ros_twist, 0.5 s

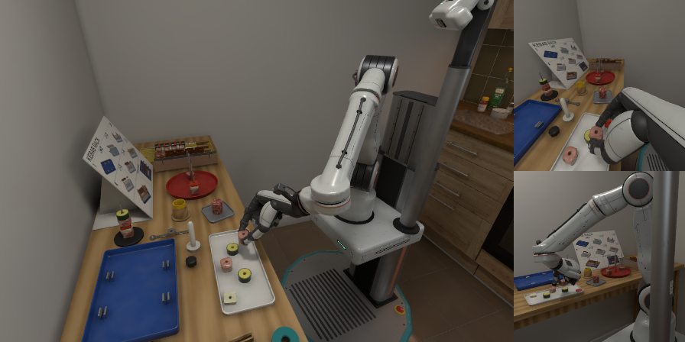R 546 88 932, 60 -8 -79, -14 -99 0, 13, tips 21 42 176, 22 90 178, 9 63 90, -14 59 80, -31 59 73. Base. Camera 768 667 1481, -36 -80 -48, -91 40 0

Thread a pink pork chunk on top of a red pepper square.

twist: {linear: {x: 0.011, y: -0.214, z: 0.064}, angular: {x: 0.01, y: -0.01, z: -0.02}}
gripper: {position: 0.000}
thumb: {thumb_x: 0.000, thumb_y: 0.000, thumb_z: 0.000}
index: {index_x: 0.000, index_y: 0.000, index_z: 0.000}
middle: {middle_x: 0.000, middle_y: 0.000, middle_z: 0.000}
ring: {ring_x: -0.002, ring_y: 0.003, ring_z: -0.002}
little: {little_x: 0.000, little_y: 0.000, little_z: 0.000}
cmd_vel: {linear: {x: 0.000, y: 0.000}, angular: {z: 0.000}}
